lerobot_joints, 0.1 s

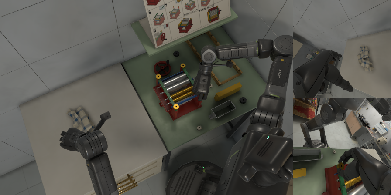R joints -22 96 10 113 129 -74 -91, 280 -349 147, 0 0 -100, -26 97 0, 17, tips 15 31 124, 24 62 125, 6 65 125, -10 40 61, -21 40 55. L joints 89 22 -47 76 49 -102 36, 596 152 387, 0 0 -100, -100 0 0, 96, tips 15 12 123, 21 -106 124, 4 -106 125, -13 -107 122, -28 -104 102. Torso joints 382. Base. Camera 241 254 1329, 22 -36 -91, -89 -45 -3
{"right_j1.pos": -21.5, "right_j2.pos": 96.4, "right_j3.pos": 9.6, "right_j4.pos": 112.8, "right_j5.pos": 129.2, "right_j6.pos": -73.6, "right_j7.pos": -90.9, "right_grip.pos": 18, "right_thumb_x.pos": 14.5, "right_thumb_y.pos": 31.3, "right_thumb_z.pos": 123.6, "right_index_x.pos": 24.1, "right_index_y.pos": 62.2, "right_index_z.pos": 124.9, "right_middle_x.pos": 5.5, "right_middle_y.pos": 64.7, "right_middle_z.pos": 125.1, "right_ring_x.pos": -9.7, "right_ring_y.pos": 39.8, "right_ring_z.pos": 61.4, "right_little_x.pos": -20.8, "right_little_y.pos": 39.6, "right_little_z.pos": 55.4, "left_j1.pos": 89.0, "left_j2.pos": 21.7, "left_j3.pos": -47.4, "left_j4.pos": 75.6, "left_j5.pos": 48.7, "left_j6.pos": -102.3, "left_j7.pos": 35.7, "left_grip.pos": 100, "left_thumb_x.pos": 15.1, "left_thumb_y.pos": 12.0, "left_thumb_z.pos": 123.1, "left_index_x.pos": 21.1, "left_index_y.pos": -105.7, "left_index_z.pos": 124.2, "left_middle_x.pos": 4.0, "left_middle_y.pos": -106.2, "left_middle_z.pos": 125.3, "left_ring_x.pos": -12.5, "left_ring_y.pos": -106.9, "left_ring_z.pos": 121.5, "left_little_x.pos": -28.1, "left_little_y.pos": -104.4, "left_little_z.pos": 102.2, "t1.pos": 381.8, "forward.pos": 0.0, "left.pos": 0.0, "turn_left.pos": 0.0}

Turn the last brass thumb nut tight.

{"right_j1.pos": -16.2, "right_j2.pos": 81.2, "right_j3.pos": 15.0, "right_j4.pos": 115.4, "right_j5.pos": 117.2, "right_j6.pos": -81.1, "right_j7.pos": -74.1, "right_grip.pos": 3, "right_thumb_x.pos": 17.4, "right_thumb_y.pos": 55.0, "right_thumb_z.pos": 114.8, "right_index_x.pos": 22.0, "right_index_y.pos": 50.9, "right_index_z.pos": 121.2, "right_middle_x.pos": 5.4, "right_middle_y.pos": 52.1, "right_middle_z.pos": 120.1, "right_ring_x.pos": -9.7, "right_ring_y.pos": 39.9, "right_ring_z.pos": 58.4, "right_little_x.pos": -20.5, "right_little_y.pos": 40.2, "right_little_z.pos": 54.3, "left_j1.pos": 89.2, "left_j2.pos": 21.6, "left_j3.pos": -47.3, "left_j4.pos": 75.4, "left_j5.pos": 48.7, "left_j6.pos": -102.4, "left_j7.pos": 35.6, "left_grip.pos": 100, "left_thumb_x.pos": 15.0, "left_thumb_y.pos": 11.9, "left_thumb_z.pos": 123.1, "left_index_x.pos": 21.1, "left_index_y.pos": -105.6, "left_index_z.pos": 124.2, "left_middle_x.pos": 3.9, "left_middle_y.pos": -106.2, "left_middle_z.pos": 125.3, "left_ring_x.pos": -12.6, "left_ring_y.pos": -106.9, "left_ring_z.pos": 121.5, "left_little_x.pos": -28.2, "left_little_y.pos": -104.4, "left_little_z.pos": 102.2, "t1.pos": 380.3, "forward.pos": 0.2, "left.pos": 0.0, "turn_left.pos": 0.0}
